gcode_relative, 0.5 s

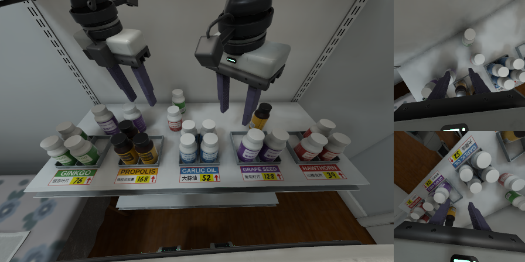R 403 -117 131, 14 -19 -97, 76 65 -1, 57. L 484 137 130, 16 -6 -99, -37 -93 0, 58. Base. Head -3 48. Camera 149 -4 351, 67 -4 -74, -6 -100 0

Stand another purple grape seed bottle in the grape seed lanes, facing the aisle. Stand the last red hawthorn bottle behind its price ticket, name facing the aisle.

T1 G91 G1 X61.4 Y122.8 Z-0.7 A8.1 B6.7 C2.4 S56.6
T2 G91 G1 X-4.6 Y103.1 Z0.0 A-1.3 B-3.0 C7.4 S57.9
